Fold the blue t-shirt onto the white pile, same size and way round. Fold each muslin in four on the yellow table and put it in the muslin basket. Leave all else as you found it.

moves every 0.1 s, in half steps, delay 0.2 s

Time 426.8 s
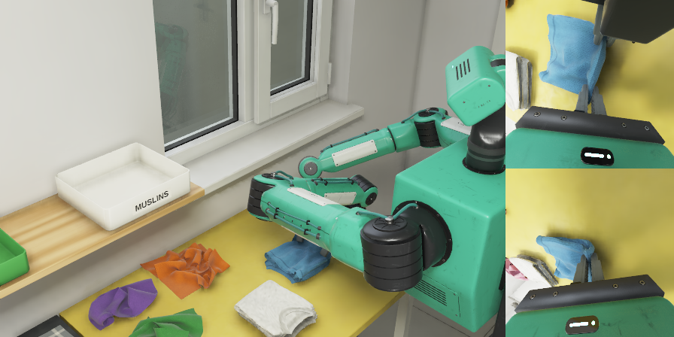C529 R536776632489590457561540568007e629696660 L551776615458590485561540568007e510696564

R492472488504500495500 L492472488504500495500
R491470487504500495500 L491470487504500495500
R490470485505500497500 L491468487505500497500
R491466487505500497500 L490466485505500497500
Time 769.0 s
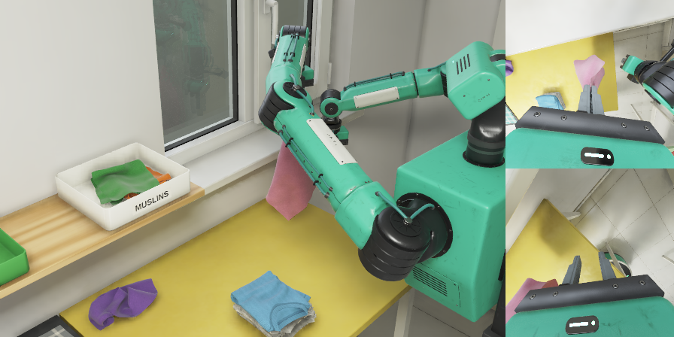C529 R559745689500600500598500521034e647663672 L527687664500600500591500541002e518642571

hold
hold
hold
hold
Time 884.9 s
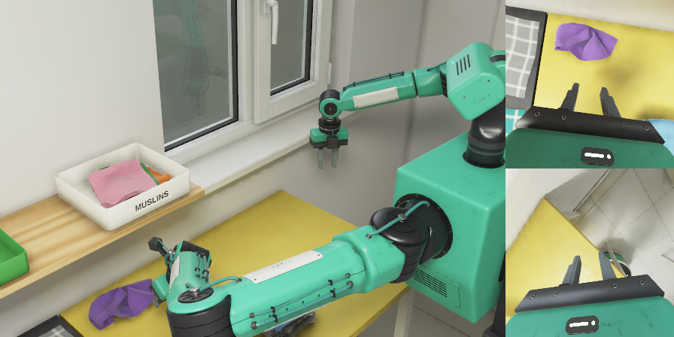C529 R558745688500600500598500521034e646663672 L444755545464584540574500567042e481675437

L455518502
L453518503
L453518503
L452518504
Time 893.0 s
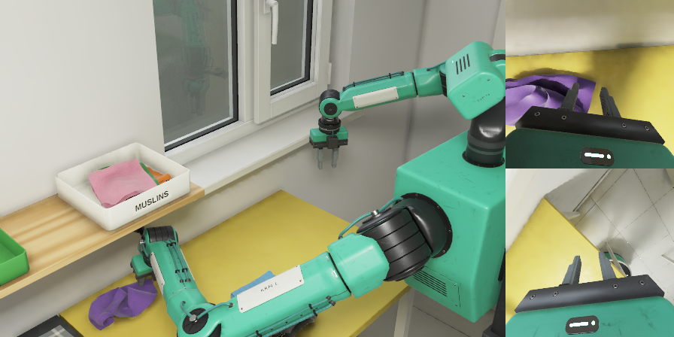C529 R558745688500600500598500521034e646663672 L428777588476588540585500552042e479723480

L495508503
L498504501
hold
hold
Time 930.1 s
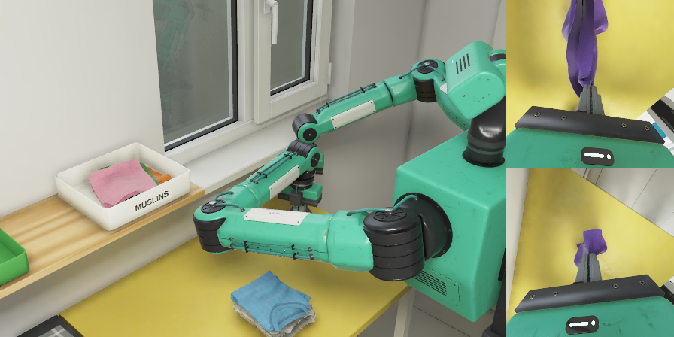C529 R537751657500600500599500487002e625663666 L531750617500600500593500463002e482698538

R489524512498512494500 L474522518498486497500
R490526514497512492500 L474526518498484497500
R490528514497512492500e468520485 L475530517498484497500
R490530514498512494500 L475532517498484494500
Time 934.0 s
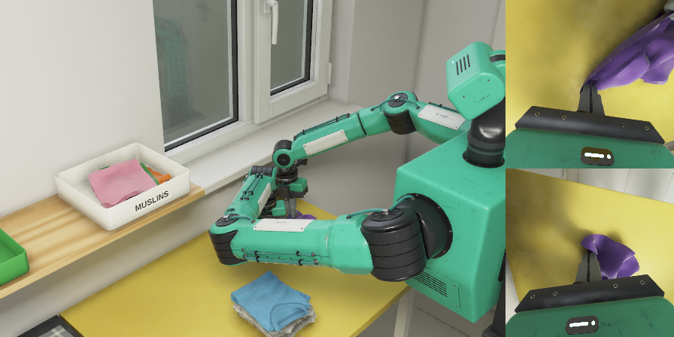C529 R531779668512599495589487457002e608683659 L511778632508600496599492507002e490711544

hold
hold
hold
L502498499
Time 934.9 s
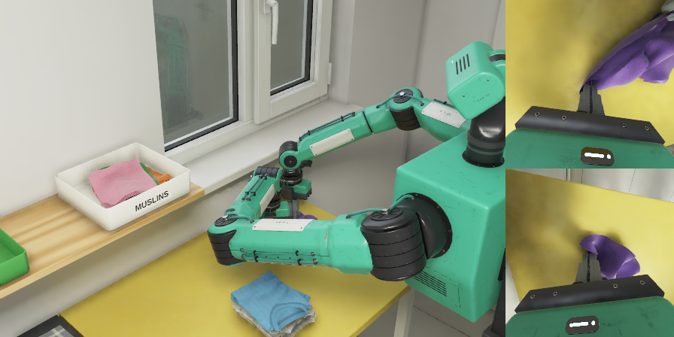C529 R532779668508600496590491457002e611682660 L513778631506600497600494507002e489711543

hold
R502498499500500500536
hold
hold
hold
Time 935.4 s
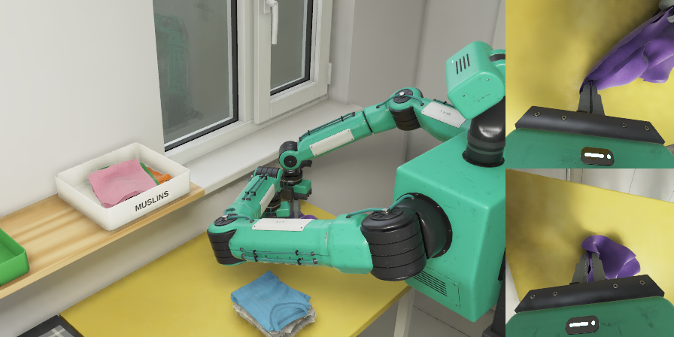C529 R532779668508600496590491457021e611682660 L513778631506600497600494507002e489710543

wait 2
R503496498
R502492496501502504500
R502486496502504506500
R504482495505504507500
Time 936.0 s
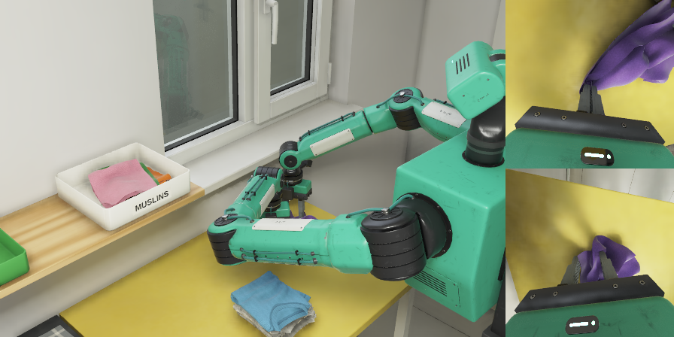C529 R532779668508600496590492457038e611682661 L513778631506600497600494507002e489710543

R504480495505506507500
R507478495503508508500
R508476494503508508500
R511476495502510503500
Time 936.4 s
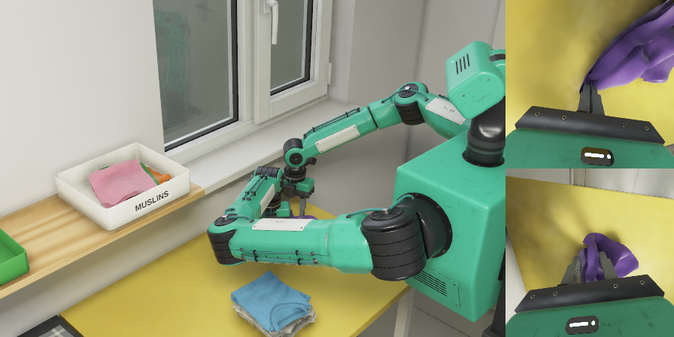C529 R533776667502600499588498453038e615679663 L513778631506600497600494507002e489710543

R513478498500510500500
R514478500500510500500e507484503 Le503502505
R514482500500508500500
R514486500500506500500
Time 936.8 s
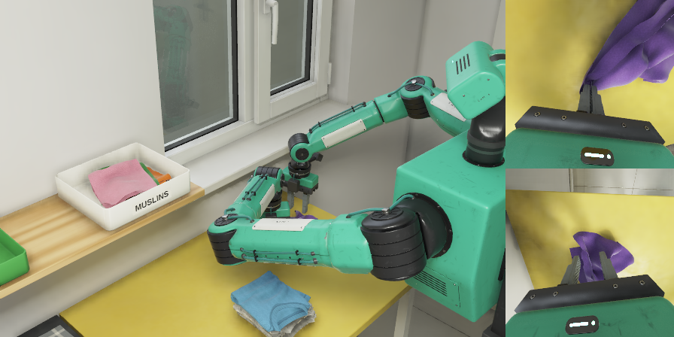C529 R535771667500600500584500446038e619675665 L513778631506600497600494507002e489710543

R512490499500504500500
hold
hold
hold
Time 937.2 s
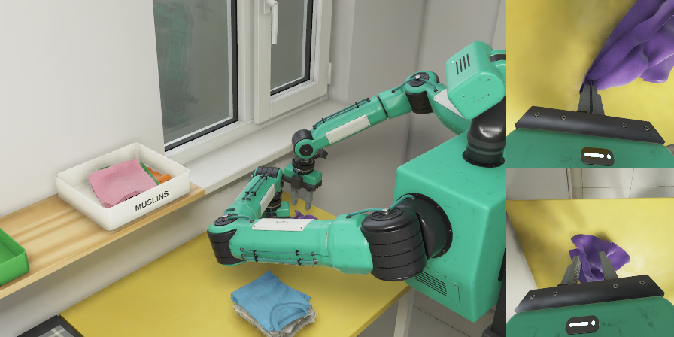C529 R537768667499600500582501443038e621672666 L513778631506600497600494507002e489710543

R501500502500502500504
R503502505500504500500
R503506508500506500500
R504510509500508500500
R505512511500508500500
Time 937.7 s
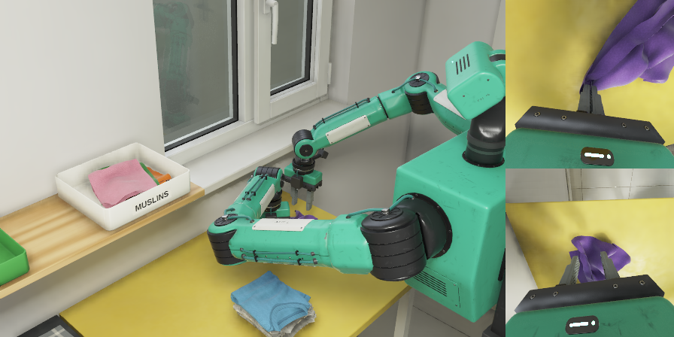C529 R538769668500600500581500441042e622672666 L513778631506600497600494507002e489710543

R505512511500510500500
R502514511500510500500
R502516511500510500500
R502518506500510500500
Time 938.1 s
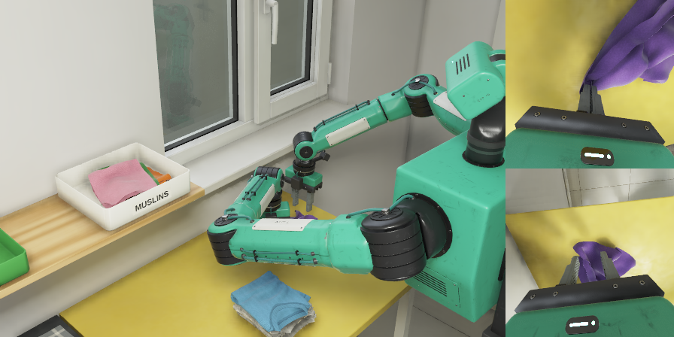C529 R538772671500600500577500436042e622674666 L513778631506600497600494507002e489710543

R502518506502508499500
R501518504502506499500
R499518503501504502500
R499516503501504502500
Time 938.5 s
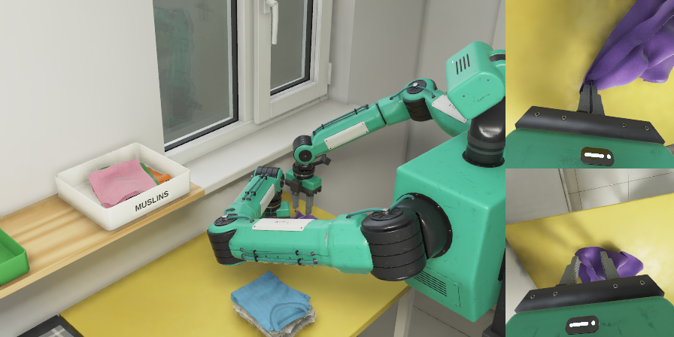C529 R539777673500600500572500431042e621677666 L513778631506600497600494507002e489710543

R501512502e487510495
R502510499500502500500
R499508498500502500500
hold
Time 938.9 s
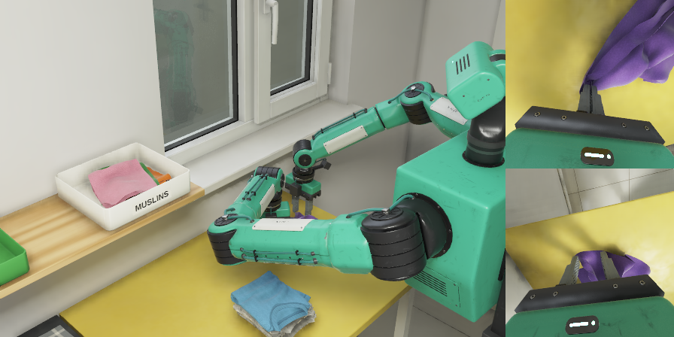C529 R538781674500600500570500429042e620679665 L513778631506600497600494507002e489710543

hold
hold
R505500497
R507500495
R505502497
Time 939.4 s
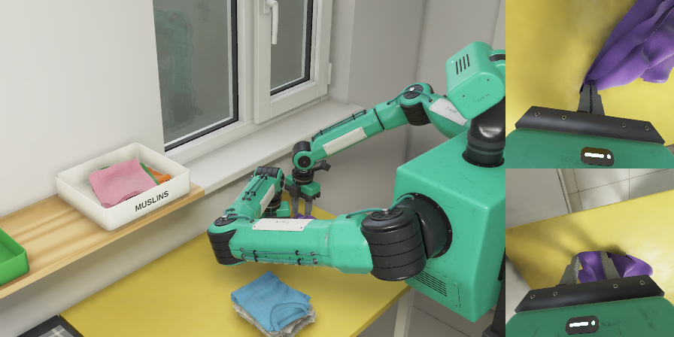C529 R538782674500600500570500428042e619680665 L513778631506600497600494507002e489710543

R503502498
R502504496
R501504497
hold
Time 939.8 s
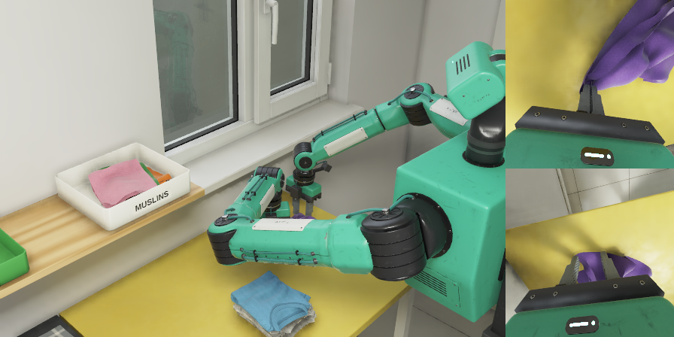C529 R539782673500600500570500428042e620680665 L513778631506600497600494507002e489710543

hold
hold
R502504499500500500497
hold
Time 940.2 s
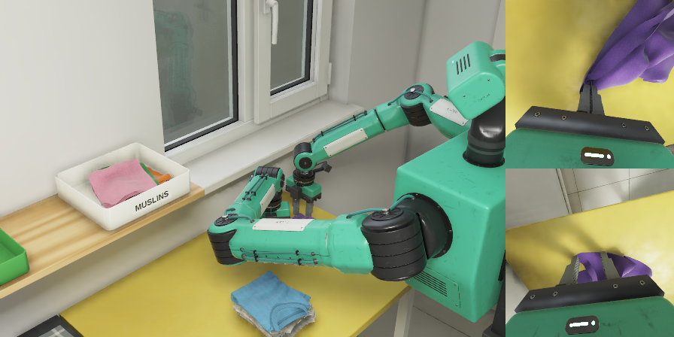C529 R539783673500600500570500428042e620681665 L513778631506600497600494507002e489710543

R503504498500500500497
hold
R502504499500500500497
hold
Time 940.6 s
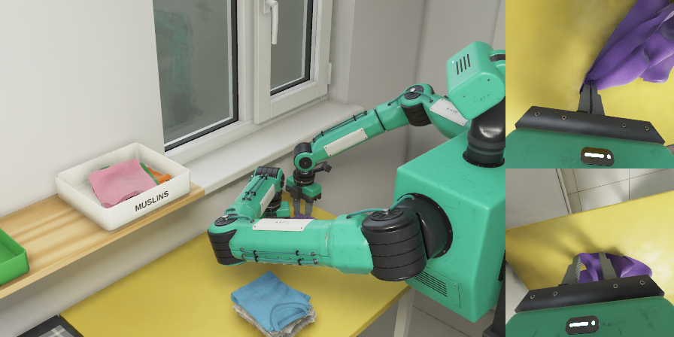C529 R539783673500600500570500428036e620681665 L513778631506600497600494507002e489710543

R502504496500500500497
hold
R502504499500500500497
hold
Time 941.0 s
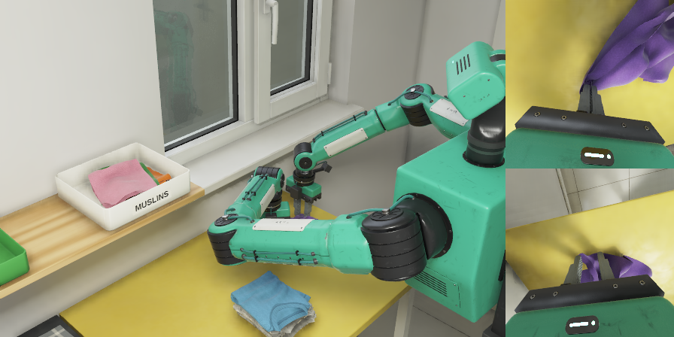C529 R539783673500600500570500428030e620681665 L513778631506600497600494507002e489710543

R503504498500500500497
hold
R502504499500500500497
hold
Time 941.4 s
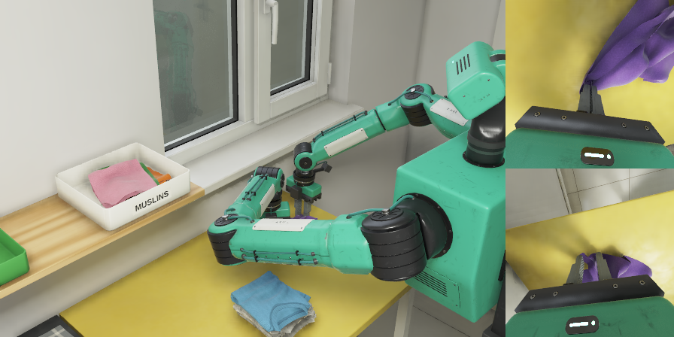C529 R539783673500600500570500428024e620681665 L513778631506600497600494507002e489710543

R502504499500500500497
hold
R502504496502500499497
hold
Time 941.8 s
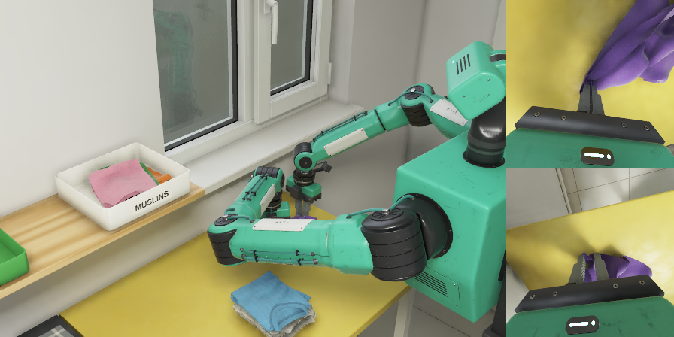C529 R539783673500600500570500428019e620681665 L513778631506600497600494507002e489710543

R502504499500500500497
hold
R502504499500500500497
hold
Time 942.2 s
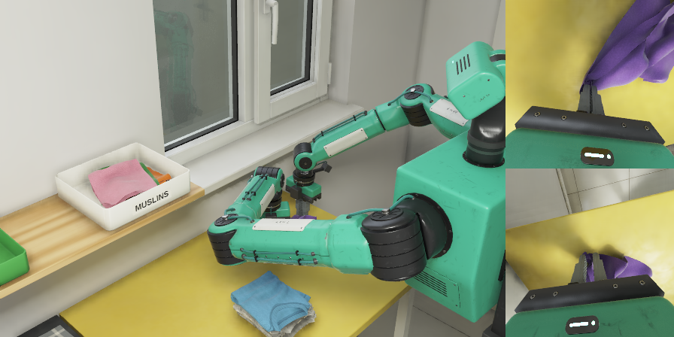C529 R539783673500600500570500428013e620681665 L513778631506600497600494507002e489710543

R503504498500500500497
hold
R502504499500500500497
hold
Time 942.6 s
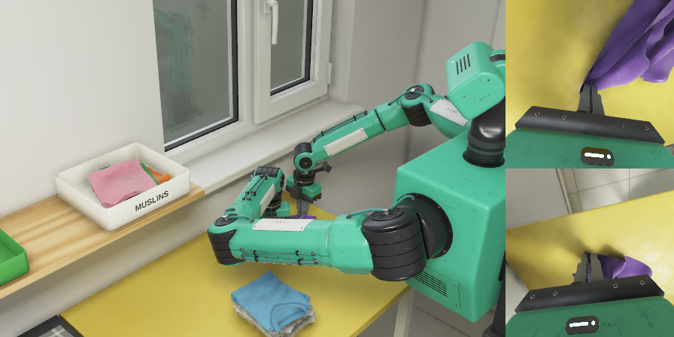C529 R539783673500600500570500428005e620681665 L513778631506600497600494507002e489710543

hold
hold
hold
R502504499500500500508
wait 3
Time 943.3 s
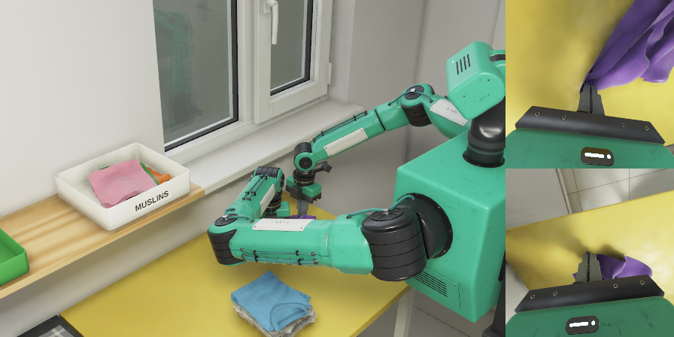C529 R539783673500600500570500428002e620681665 L513778631506600497600494507002e489710543

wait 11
R503504498500500500490
hold
hold
hold
hold
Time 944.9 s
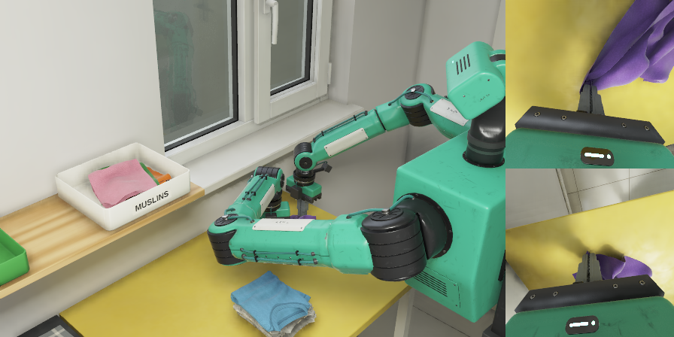C529 R539783673499600500570500428002e620681665 L513778631506600497600494507002e489710543

R502496496 L501494497501498502500
R504486495 L501488497499496503500
R504478495 L502484496501496504500
R505474494 L504482495502496503500
R505470494e501482502 L503482493502496503500e498498501
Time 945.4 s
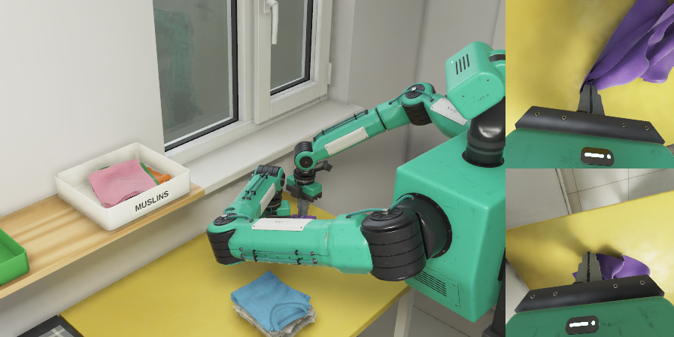C529 R539781673500600500570500428002e621680665 L513776631505600497599495509002e489710542

R507468493 L504480495502494503500e497492502
R507468493 L504478495502494503500
R509468492 L505476494502494503500
R510466490 L506474491501492504500
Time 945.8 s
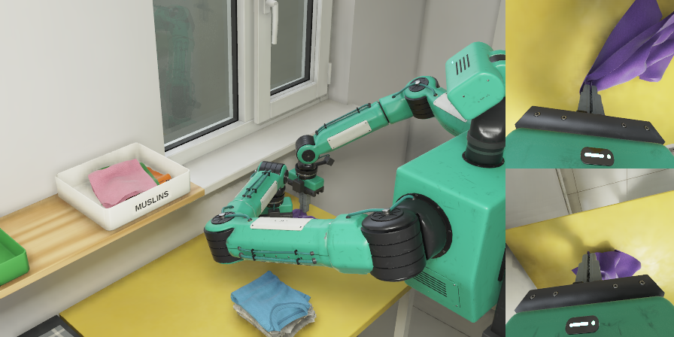C529 R541775672500600500570500428002e623676666 L514772630502600499599498513002e487708542

R511466488 L505472489501490504500
R513462487 L505470489501488502500
R514462485e508474502 L509468489500486500500
R514462485 L511466488500486500500
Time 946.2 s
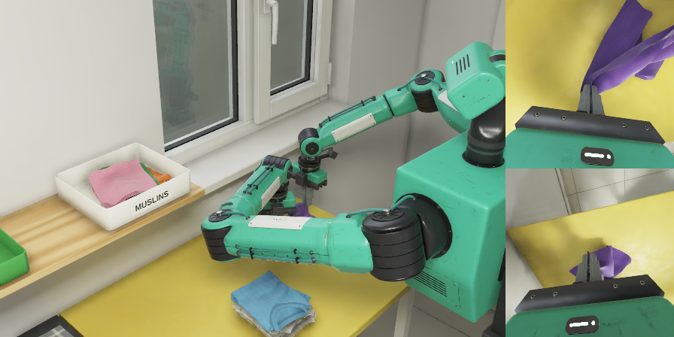C529 R543768670499600500570500428002e626671667 L515767629500600500598500519002e486706541

R518462483 L511462485500486500500
R520462479500502500500 L512460482500486500500
R521460478 L514460481500484500500
R523460477 L515460480500484500500
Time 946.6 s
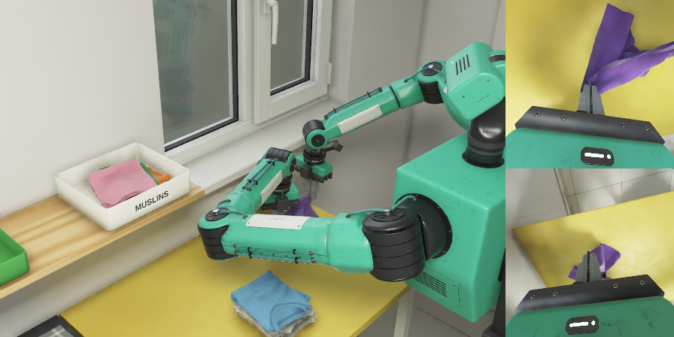C529 R546760667499600500570500428002e630665668 L517759626500600500596500530002e484704539

R523460477 L516458481500484500500
R525460476 L517458479500482500500e492482496
R525460476499502498500 L517458476500482500500
R525460473e516472499 L517458476500484500500
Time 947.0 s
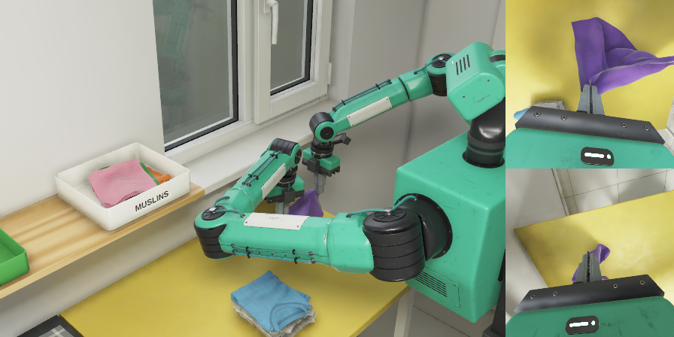C529 R551751662499600500569501428002e636659669 L520750622499600500591500541002e482701537

R525462473 L519460478499484498500
R527462472 L519462478499482498500
R528464474 L519464478500482500500
R528462474 L519462475500480500500
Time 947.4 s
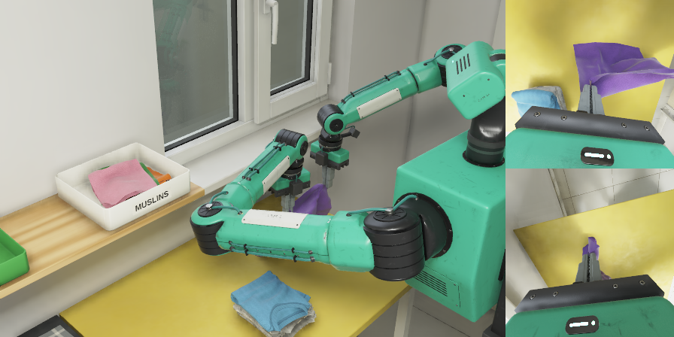C529 R556743656500600500569500427002e641653669 L524742617500600500585500553002e480698536

R528462471500502500500 L521464474500480500500
R528464471 L521466474500482500500e492474496
R528466471 L521464474500482500500e488454496
R528466471e518478495 L521464474500480500500e491466497
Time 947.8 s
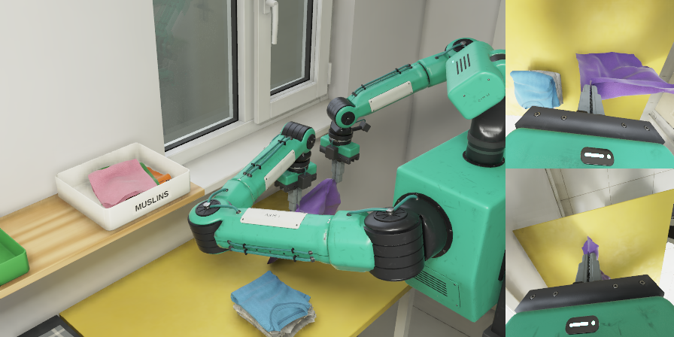C529 R562735651499600500568500427002e647649669 L528734612500600500576500565002e479696535

R529468468 L522466473500480500500e496482498
R529468468 L521468471500482500500e496474498
R530470470 L521472471499482498500e494462495
R528472471500502500500 L522472473499482498500e495466496
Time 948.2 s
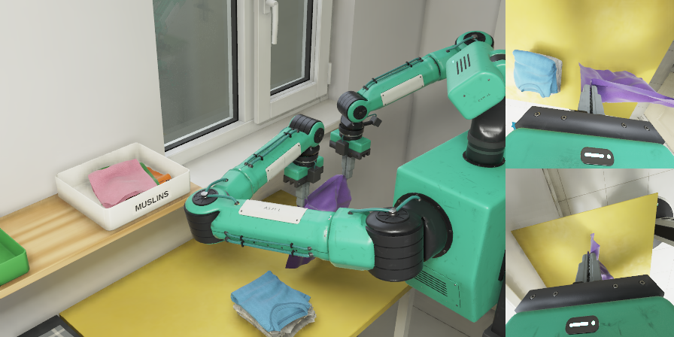C529 R568728644499600500568500427002e653644668 L533727606499600500566500575002e477688534

R528474471 L522474473500482500500e495478496
R528478471 L522478473500484500500
R528478471 L522478473500484500500
R526480470 L521480474500484500500
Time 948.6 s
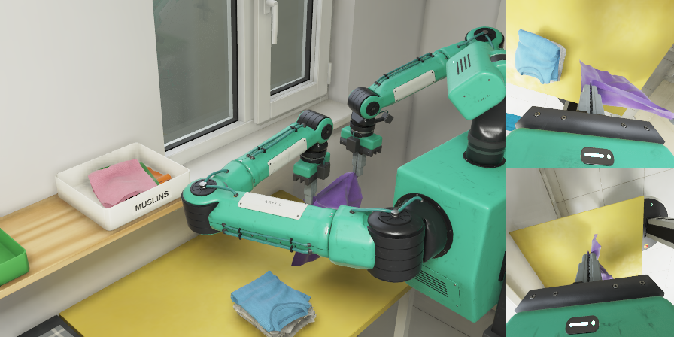C529 R574722638499600500567501426002e658640667 L537721600500600500555500583002e476681533

R527484472 L521484474500484500500e499478498
R527486472 L519486475500486500500e497462495
R527486472e506494498 L519486475500488500500e497468495
R523486474e511492495 L519488475499488498500
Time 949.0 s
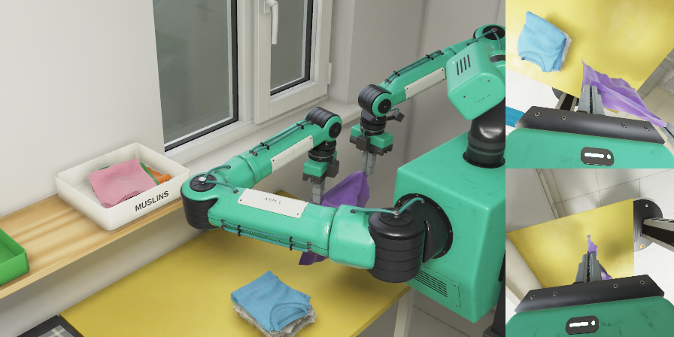C529 R580719632499600500567500426002e663639666 L542717595499600500545500589002e476678533

R523488477 L517488476499488498500
R523490477 L516490477500488500500
R523490477 L517490479500490500500
R521492478 L515492480500490500500
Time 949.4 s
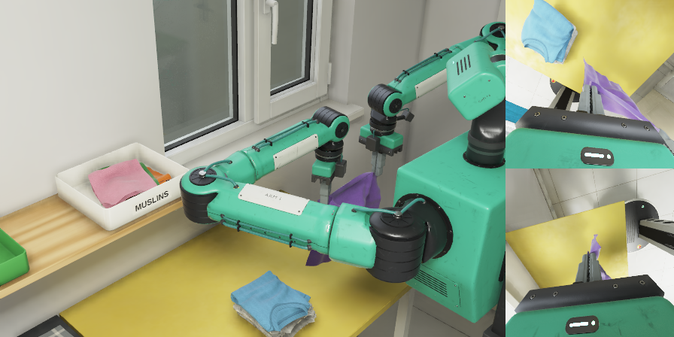C529 R585716627499600500567500426002e666637665 L546715590500600500536500593002e475674532

R518492480 L514492481500490500500
R515494483 L513494484500492500500
R513496487 L510496486500494500500
R509498492 L505496489
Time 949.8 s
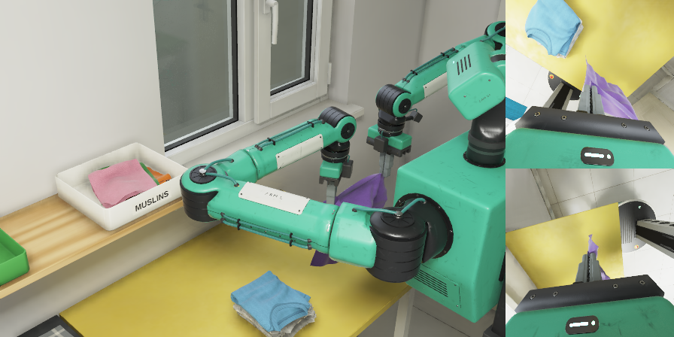C529 R589715623499600500567500426002e669636665 L549713586500600500529500596002e475673532

R504498495
hold
hold
L501500497
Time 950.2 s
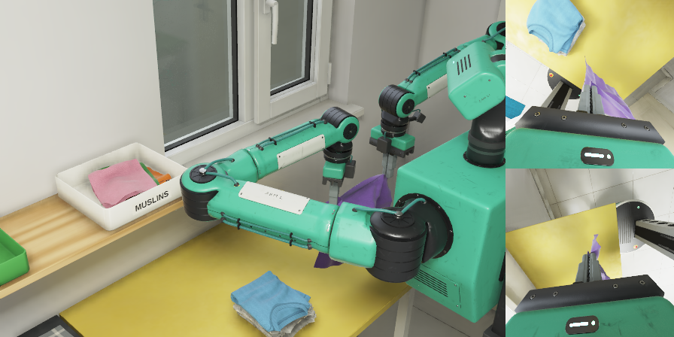C529 R591714621499600500567500426002e670636664 L550713585500600500528500596002e475672532

hold
hold
hold
hold
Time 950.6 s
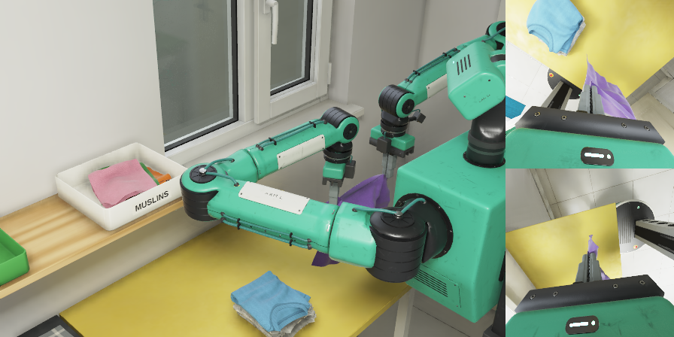C529 R591714621499600500567500426002e670636664 L550713585500600500528500596002e476672532

hold
hold
hold
hold
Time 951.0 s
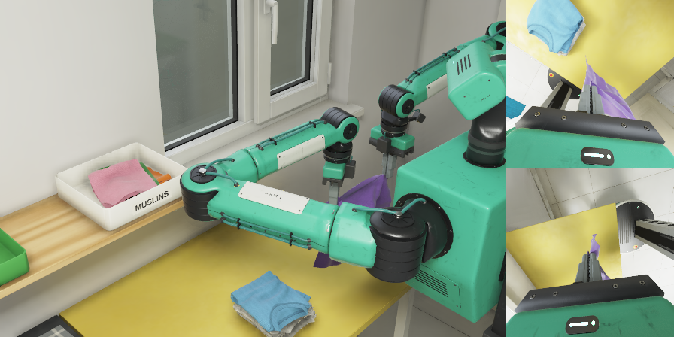C529 R591714621499600500567500426002e670636664 L550713585500600500528500596002e476672532

hold
hold
hold
hold
